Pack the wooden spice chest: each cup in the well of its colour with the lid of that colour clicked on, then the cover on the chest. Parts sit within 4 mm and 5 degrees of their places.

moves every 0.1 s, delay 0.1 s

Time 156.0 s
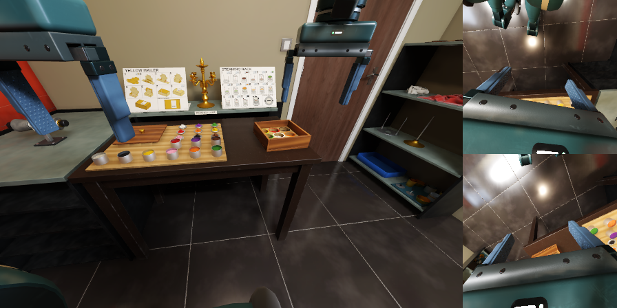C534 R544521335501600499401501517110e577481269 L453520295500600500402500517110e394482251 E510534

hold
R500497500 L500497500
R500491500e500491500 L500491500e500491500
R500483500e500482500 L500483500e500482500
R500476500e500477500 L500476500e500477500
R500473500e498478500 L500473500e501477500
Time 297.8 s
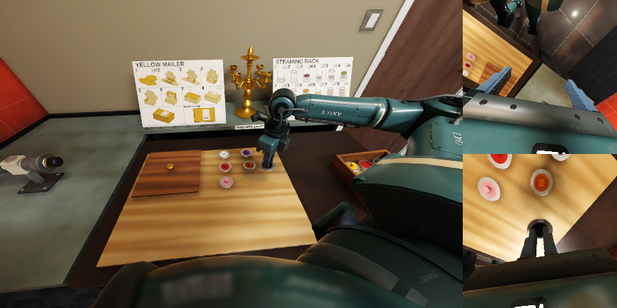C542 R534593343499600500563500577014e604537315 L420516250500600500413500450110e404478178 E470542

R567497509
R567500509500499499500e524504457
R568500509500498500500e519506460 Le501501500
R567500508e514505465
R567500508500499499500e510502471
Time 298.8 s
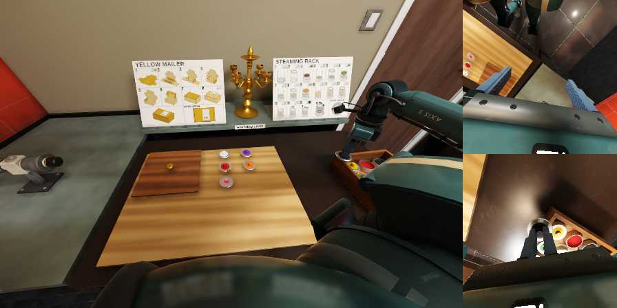C542 R604591352500600500560501580014e623539280 L420516250500600500413500450110e404478178 E470542

R566500509500498500500e498500506
R564501509e496502512
R559503508501498499500
R548509507
R534517506
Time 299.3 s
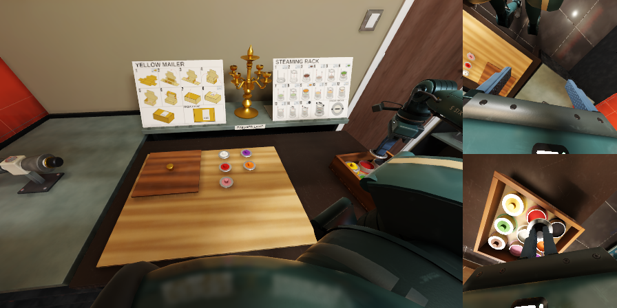C542 R638592357499600500558501581014e621539284 L420516250500600500413500450110e404478178 E470542

R519521505
R508521503
R501515501
R499507501
hold
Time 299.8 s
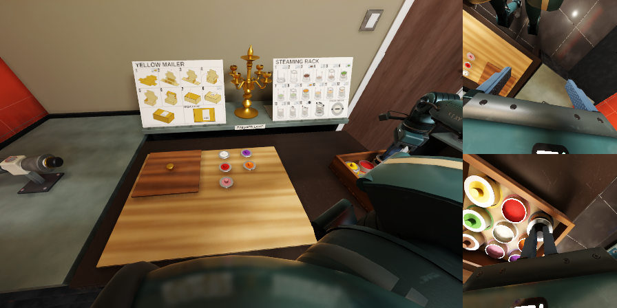C542 R648601358500600500558500582014e620539289 L420516250500600500413500450110e404478178 E470542

hold
hold
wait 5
R501502500
R502505500
R502508500
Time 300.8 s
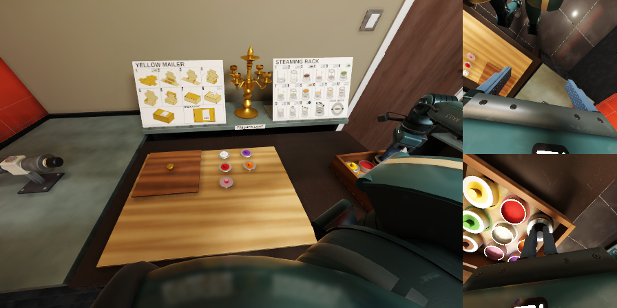C542 R649602359500600500558500582014e620539290 L420516250500600500413500450110e404478178 E470542

R501510500
R500513500
R500515500
R500516500
R500518500
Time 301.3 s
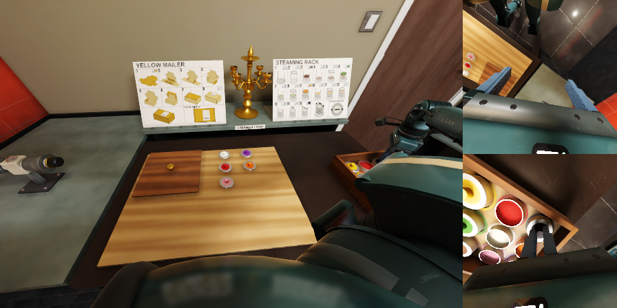C542 R649606359500600501558499582014e620539291 L421516250500600501413501450110e405478179 E470542

R500517500
R501516500
R500510500
R500504500
R500502500
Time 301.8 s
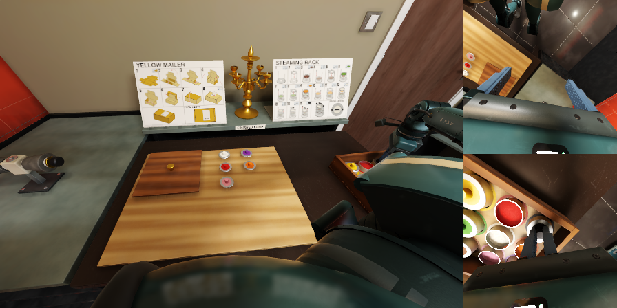C542 R649606359500600500558500581014e619539292 L420516250500600501413501450110e404478179 E470542

hold
hold
R500500500
hold
hold
hold
